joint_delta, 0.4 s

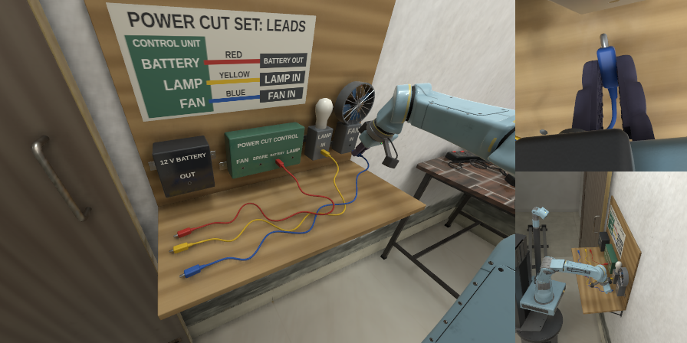R joints 65 27 71 81 -35 72 -42, 589 -118 980, 46 20 -87, 40 -91 0, 12. Torso joints 249. Base. Head 1 32. Camera 29 186 1258, 85 1 -53, 1 -100 0

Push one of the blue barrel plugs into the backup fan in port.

R494502496493497504500488 B500500500
